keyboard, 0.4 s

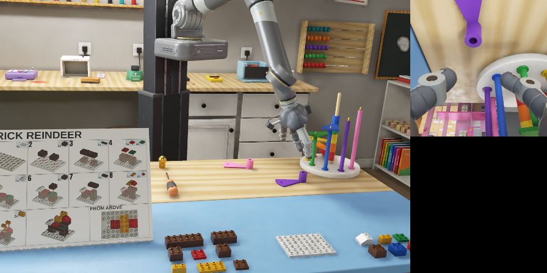R 375 469 1451, 39 92 8, -18 -1 98, 51, tips 0 -38 176, 30 125 157, 0 36 178, -30 122 159. Base. Camera 1311, 1 29 96, 100 -5 0

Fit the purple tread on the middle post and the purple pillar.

> a7 f48 s7 e4 j1
